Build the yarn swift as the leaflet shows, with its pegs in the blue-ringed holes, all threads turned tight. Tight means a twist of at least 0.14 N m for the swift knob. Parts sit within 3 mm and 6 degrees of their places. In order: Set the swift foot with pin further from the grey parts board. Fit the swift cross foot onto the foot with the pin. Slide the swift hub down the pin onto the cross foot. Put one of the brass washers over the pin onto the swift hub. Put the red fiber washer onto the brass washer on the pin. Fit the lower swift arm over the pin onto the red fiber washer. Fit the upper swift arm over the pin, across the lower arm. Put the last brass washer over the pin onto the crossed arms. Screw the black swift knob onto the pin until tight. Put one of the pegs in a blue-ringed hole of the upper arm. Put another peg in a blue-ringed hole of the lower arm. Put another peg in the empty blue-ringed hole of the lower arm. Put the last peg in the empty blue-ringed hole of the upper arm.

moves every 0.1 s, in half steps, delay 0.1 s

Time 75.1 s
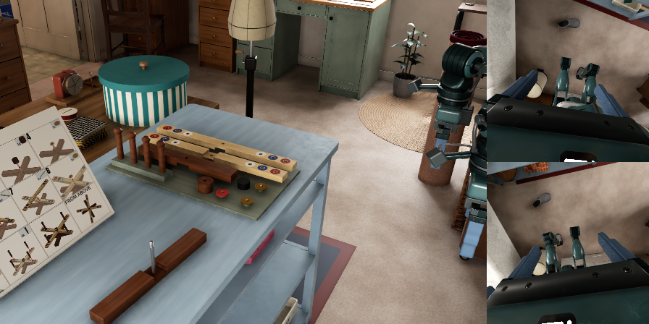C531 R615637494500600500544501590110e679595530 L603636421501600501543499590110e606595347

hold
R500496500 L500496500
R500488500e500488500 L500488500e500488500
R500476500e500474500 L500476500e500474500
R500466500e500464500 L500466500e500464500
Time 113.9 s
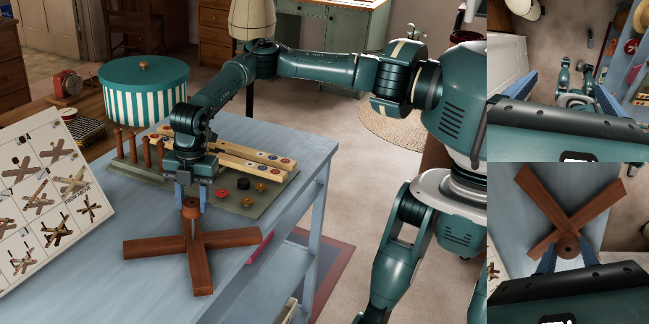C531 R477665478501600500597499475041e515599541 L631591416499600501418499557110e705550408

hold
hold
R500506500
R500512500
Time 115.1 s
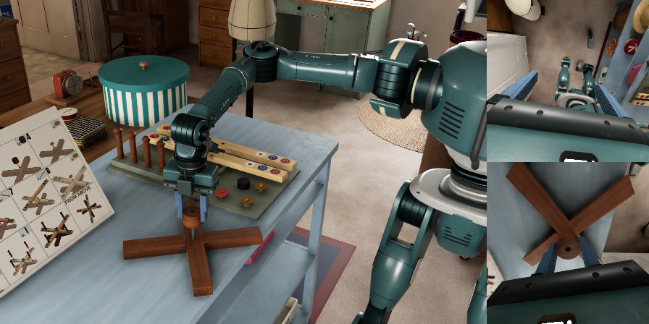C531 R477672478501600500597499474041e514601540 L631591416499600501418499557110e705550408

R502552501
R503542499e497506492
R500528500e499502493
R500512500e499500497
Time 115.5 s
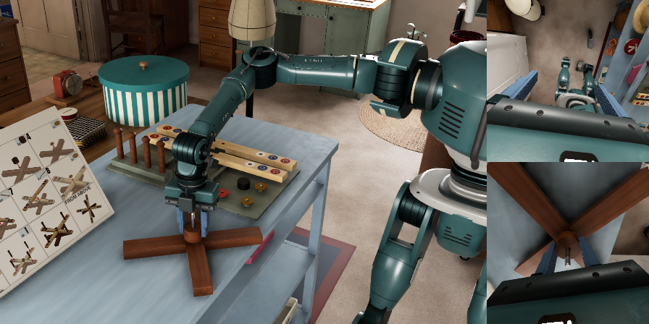C531 R477682478501600500597499475041e514603538 L631591416499600501418499557110e705550408

hold
hold
R500504500500498500514
hold
R500504500500500500500
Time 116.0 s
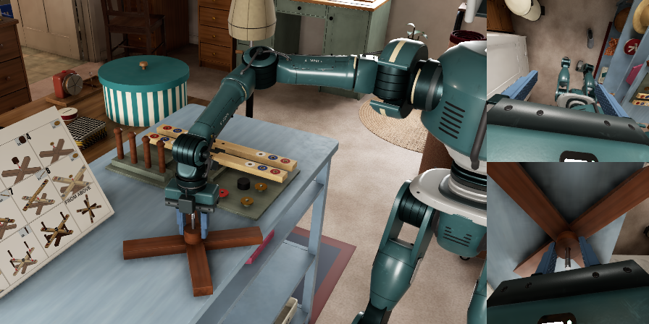C531 R477683478501600499597499475041e514603538 L631591416499600501418499557110e705550408

hold
hold
hold
hold
R499478502
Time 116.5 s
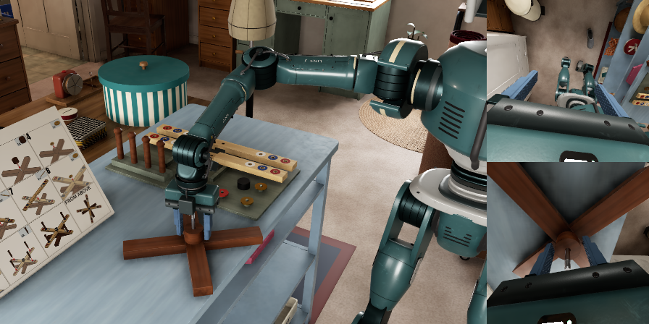C531 R477683478501600499597499475055e514604538 L631591416499600501418499557110e705550408

R501456503500500500496
R510438513
R523434527
R539452552
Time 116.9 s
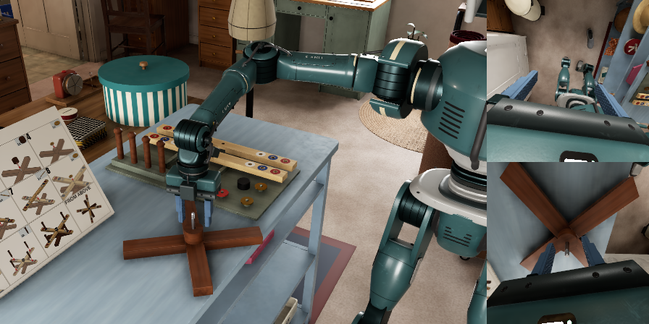C531 R478673480500600499597499475051e515601541 L631591416499600501418499557110e705550408

R554478571
R562492579
R562496579
R563496577
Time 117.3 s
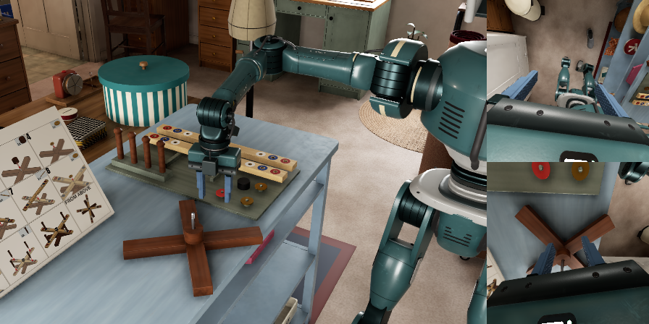C531 R490668495500600499597500475051e521602560 L631591416499600501418499557110e705550408

R563494577
R561494576e563528575
R554496571
R539506550
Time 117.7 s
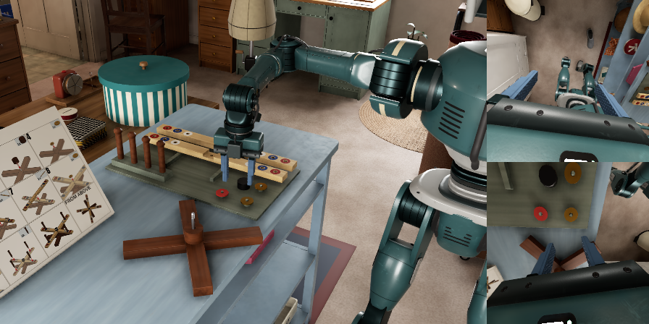C531 R504667512500600499597499475051e533607578 L631591416499600501418499557110e705550408

R524516530
R512514514
hold
R500500500
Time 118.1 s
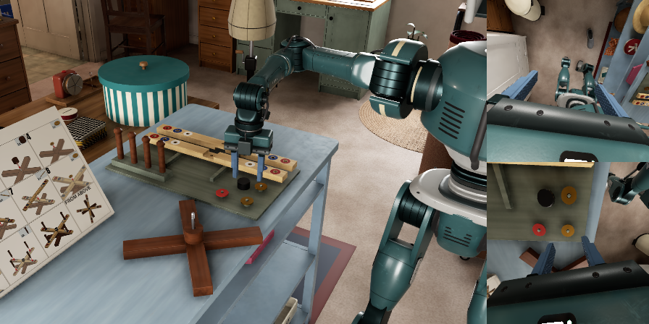C531 R508669518501600499597499475051e541610585 L631591416499600501418499557110e705550408

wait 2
R500518500
R499536502
R499550502
R500556500e492502492
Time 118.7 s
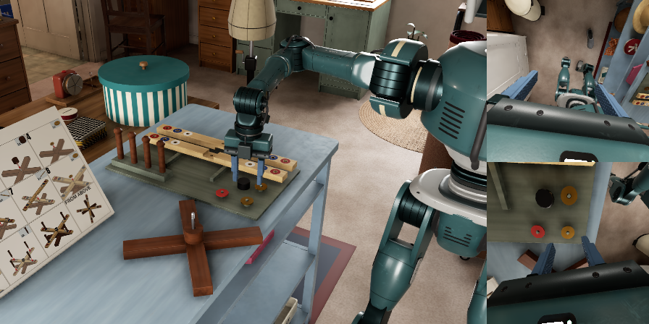C531 R508673518501600499597499475051e540609584 L631591416499600501418499557110e705550408

R500550500
R501538498
R502532501
R500526500
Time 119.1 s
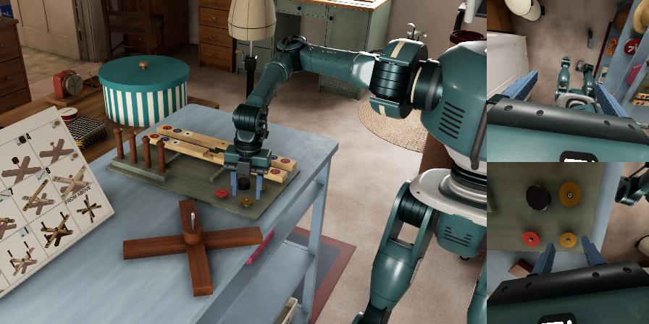C531 R508683518501600499597499475051e539609583 L631591416499600501418499557110e705550408

R500514500
hold
hold
R500500500500500500460
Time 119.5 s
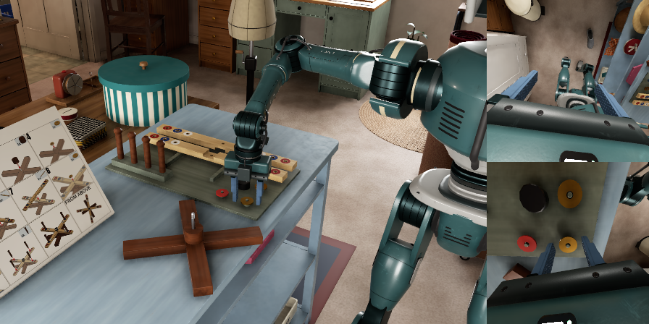C531 R508687518501600499597499475051e538609582 L631591416499600501418499557110e705550408

R500500500500500500460
R500500500500500500460
R500500500500500500460
hold
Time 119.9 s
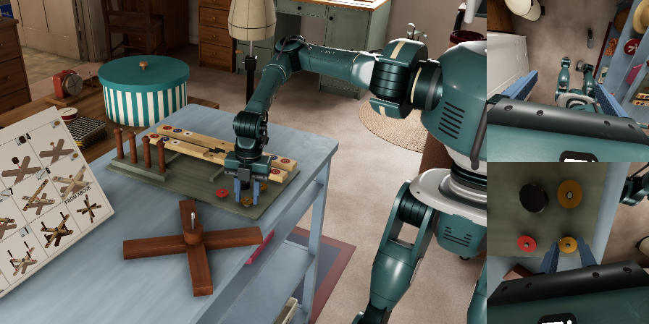C531 R508687518501600499597499475032e538609582 L631591416499600501418499557110e705550408

hold
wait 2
R498476499
R494452493
R478440475
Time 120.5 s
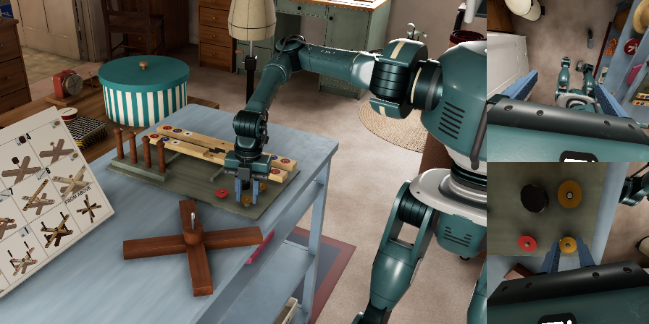C531 R508685518501600499597499475031e538609583 L631591416499600501418499557110e705550408

R457438453
R443446436
R435456428
R434458426
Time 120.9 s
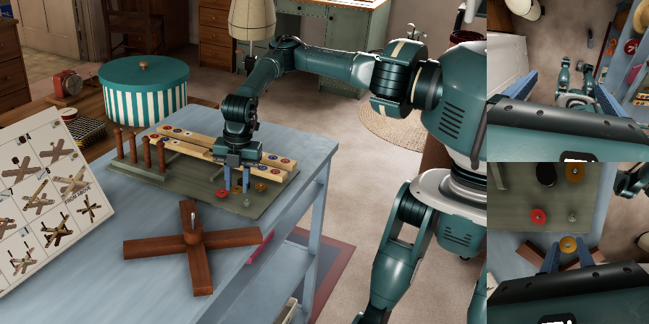C531 R500672509501600499597499475031e531607575 L631591416499600501418499557110e705550408

R435460428
R437462429
R445470437e467474425
R462496457e479480447
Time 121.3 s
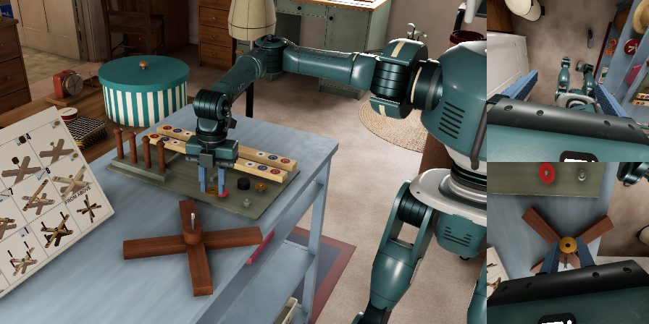C531 R486663493501600499597499475031e520602558 L631591416499600501418499557110e705550408

R477518477
R491520492
hold
hold
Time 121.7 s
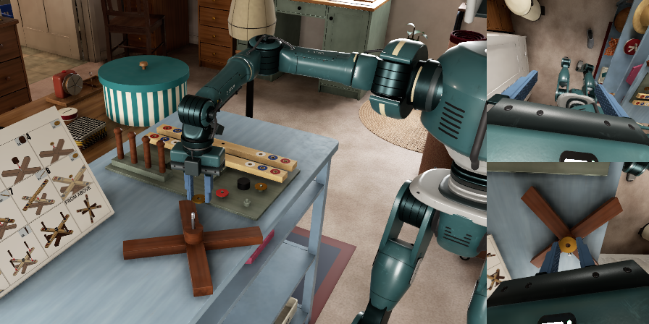C531 R480664486501600499597499475031e517600550 L631591416499600501418499557110e705550408

hold
R493502482
R486504461
R487508460502500501500
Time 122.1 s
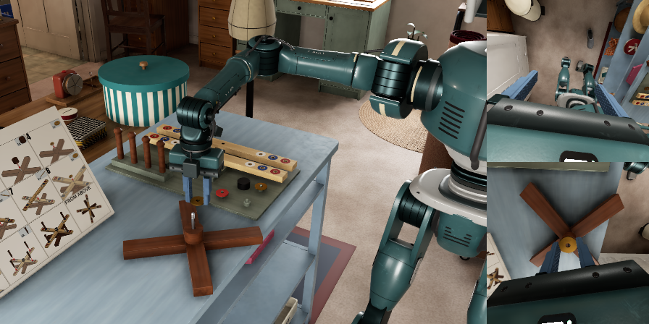C531 R479665484501600499597499475031e517599548 L631591416499600501418499557110e705550408

R491512470
R495520487
R499524497
R500516500
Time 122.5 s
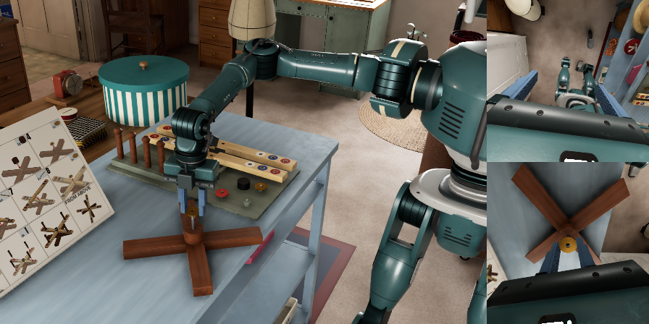C531 R477668478501600500597499475031e515599541 L631591416499600501418499557110e705550408

hold
hold
hold
R500506500
R500514500
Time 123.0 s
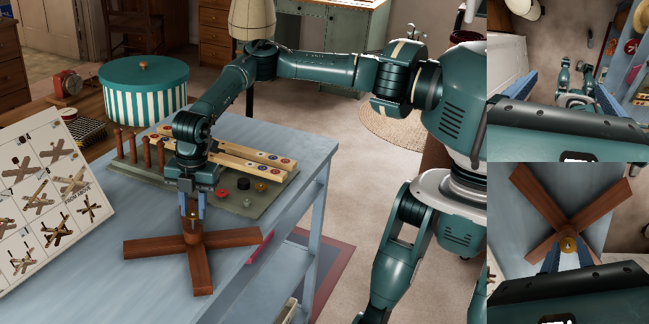C531 R477669478501600500597500475030e515600541 L631591416499600501418499557110e705550408

R500516500
R502514501
R502508501
R500502500
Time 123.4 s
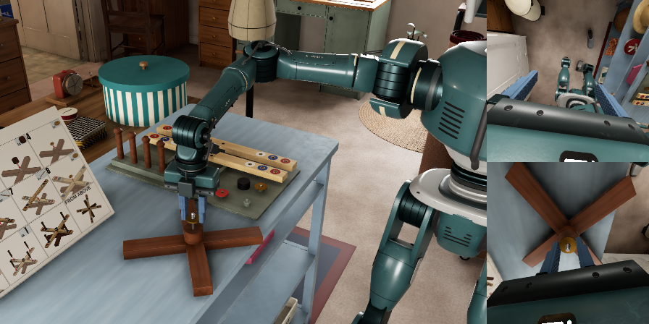C531 R477672478500600500597500475030e514601540 L631591416499600501418499557110e705550408

hold
hold
R500512500
R500524500
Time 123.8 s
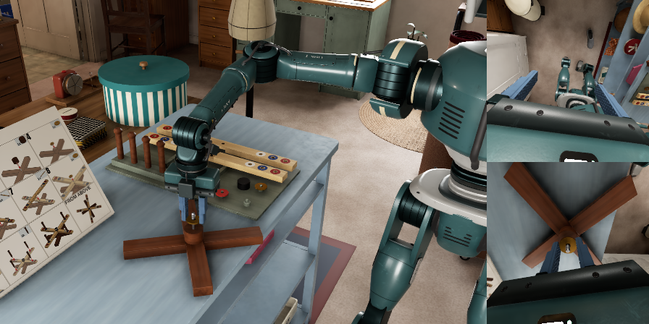C531 R477673478500600500597500475030e514601540 L631591416499600501418499557110e705550408

R500526500
R500522500
R500512500
R500504500500500500514
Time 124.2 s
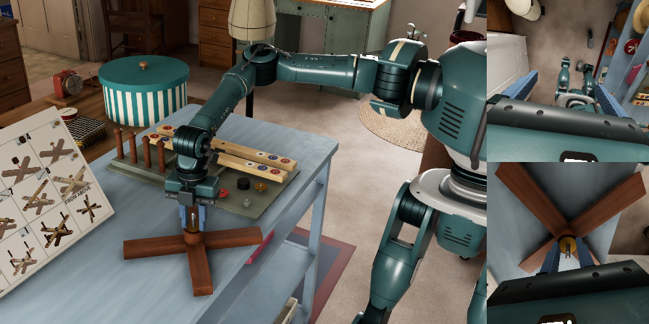C531 R477678478500600500597500475030e514602539 L631591416499600501418499557110e705550408

hold
hold
R500502500
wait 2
R501478503
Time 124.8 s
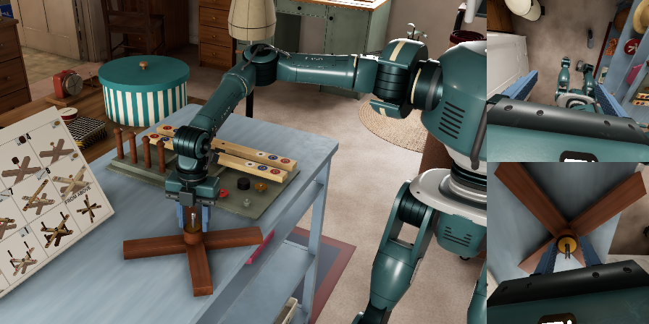C531 R477678478500600500597500475044e514602539 L631591416499600501418499557110e705550408

R503456512500498500507
R512452542500492500500
R523464578500488500500
R528478597500486500500
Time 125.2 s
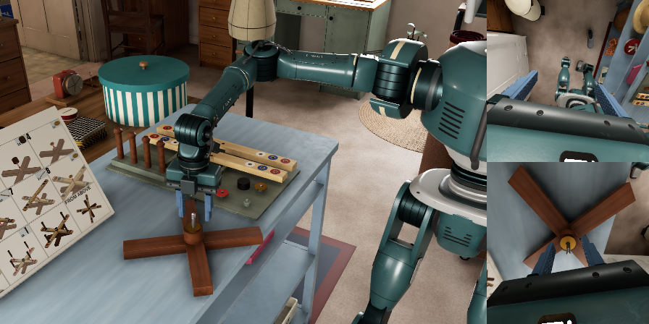C531 R479671482500600500597500477051e516601545 L631591416499600501418499557110e705550408

R530488602500484500500
R531492605501484498500
R531492605501484498500
R530494602500484500500e564528580
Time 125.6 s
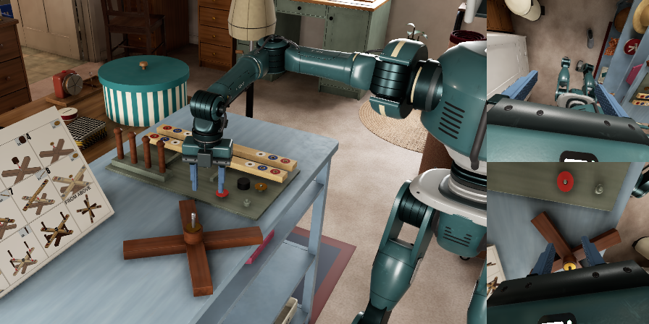C531 R485667505500600500599500489051e525604567 L631591416499600501418499557110e705550408

R529496595500484500500e565530572
R522506570501488498500e547522547
R513514545501494498500e530514526
R506512520e516508513
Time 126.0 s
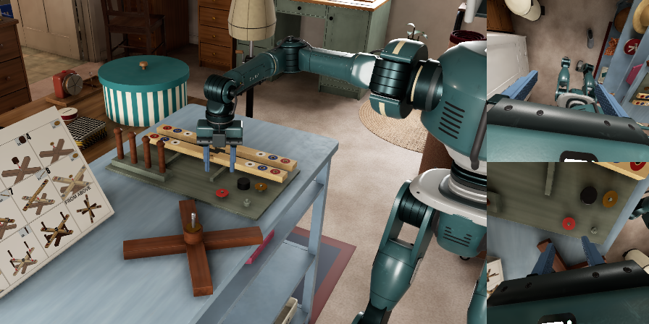C531 R491667524500600499600500500051e538610582 L631591416499600501418499557110e705550408

R502504505e505500504
R500500500502500501500
hold
R500500500
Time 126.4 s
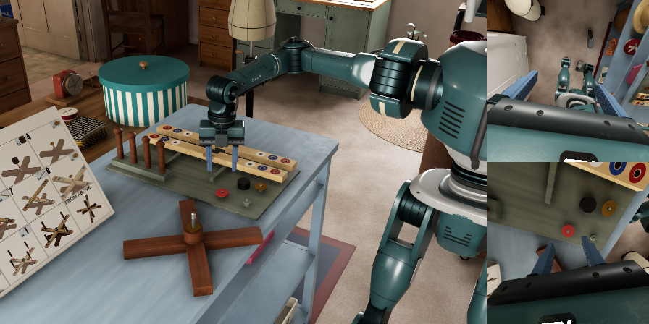C531 R492669527500600500600500501051e540611584 L631591416499600501418499557110e705550408

hold
R500502500
R500518500
R501536498
R501550498
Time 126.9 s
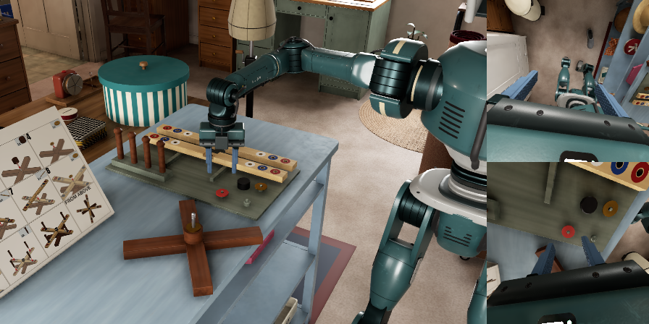C531 R492671527500600500600500501051e540610584 L631591416499600501418499557110e705550408

R500556500
R500552500
R500540500
R500532500
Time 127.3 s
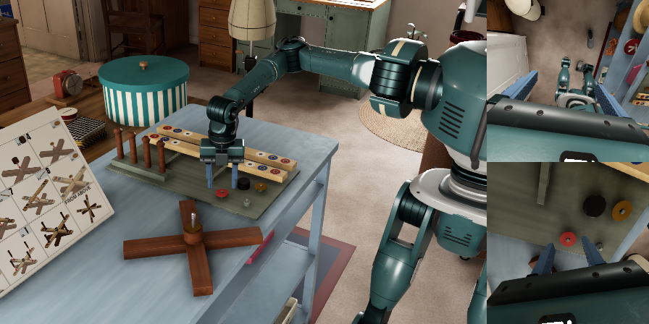C531 R492682527500600500600500501051e538609582 L631591416499600501418499557110e705550408

R502526501e497506497
R500516500
hold
hold
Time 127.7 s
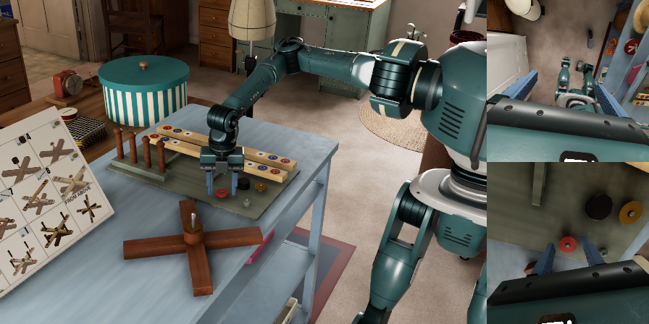C531 R492687527500600500600500501051e537610581 L631591416499600501418499557110e705550408

R502500501500500500460
R502500501500500500460
R500500500500500500460
R500500500500500500460
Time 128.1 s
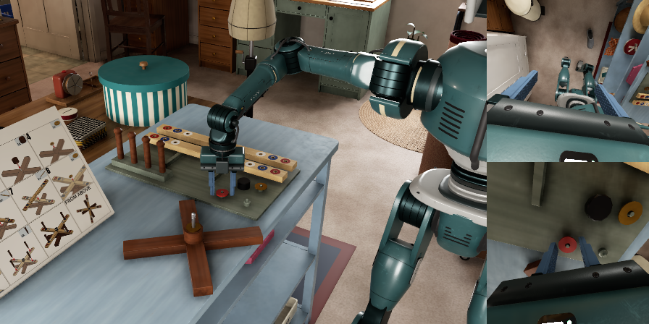C531 R492687527500600500600500501036e537610582 L631591416499600501418499557110e705550408

hold
R500500500
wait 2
R499476497
R497452492
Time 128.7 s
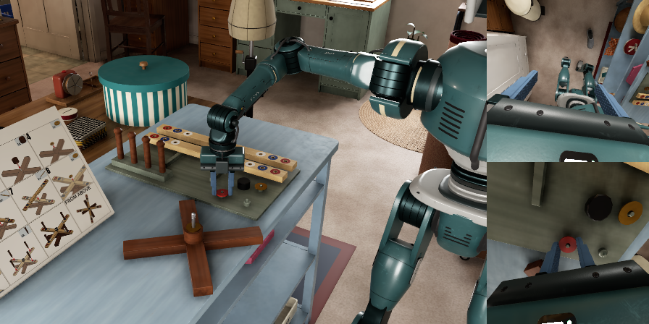C531 R492687527500600500600500501031e537610582 L631591416499600501418499557110e705550408

R488440468
R478438440
R471446420
R470454409
